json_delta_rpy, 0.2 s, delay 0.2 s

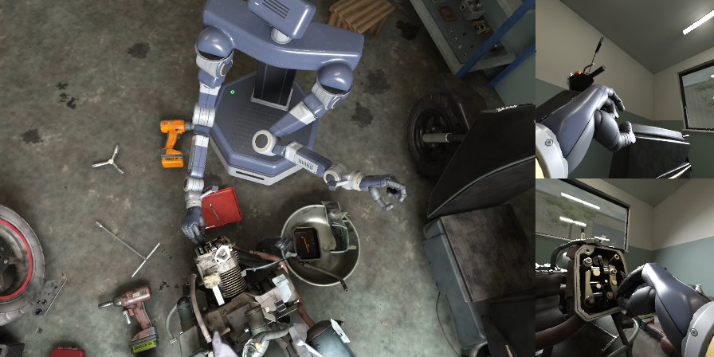R 641 -96 287, 69 57 -44, 64 -20 74, 1, tips 15 39 124, 24 58 125, 6 52 123, -9 40 59, -21 39 53. L 453 484 677, 66 75 4, 41 -31 -86, 12, tips 18 -28 106, 17 -66 108, 6 -43 74, -10 -40 66, -22 -39 60. Base. Camera 881 62 1641, -38 1 -92, -24 97 11

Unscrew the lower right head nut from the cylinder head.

{"right": {"position": {"x": 0.3, "y": -0.4, "z": 0.1}, "rotation": {"roll": -16.4, "pitch": -11.1, "yaw": 11.1}, "grip": 0.00, "thumb": {"thumb_x": 0.2, "thumb_y": -2.2, "thumb_z": 1.2}, "little": {"little_x": -0.2, "little_y": 0.5, "little_z": -0.9}}}
